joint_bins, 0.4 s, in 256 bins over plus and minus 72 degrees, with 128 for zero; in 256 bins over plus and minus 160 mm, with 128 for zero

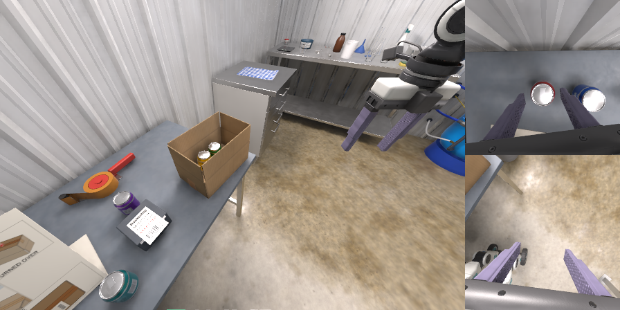R joints 87 59 -63 94 90 -114 34, 461 -359 1083, 0 0 -100, 0 -100 0, 90. L joints 82 99 -98 54 97 -70 23, 231 811 903, 6 14 -99, 92 -38 0, 72. Torso joints 393. Base. Head 0 46. Camera 151 0 1363, 70 0 -72, 0 -100 0

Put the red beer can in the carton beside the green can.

128 128 128 128 128 128 128 179 120 117 112 111 153 135 117 180 128 128 128 128 128 128
